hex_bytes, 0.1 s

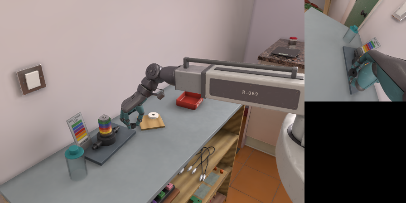R -85 577 853, 0 100 0, -94 0 -34, 21, tips 15 28 122, 24 64 123, 7 64 123, -8 29 64, -17 31 56. Base. Camera 1535, 0 48 87, 100 1 0

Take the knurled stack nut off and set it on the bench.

8197A98D77F080684AEE1800800800800800800800800800800800800800800800800800800
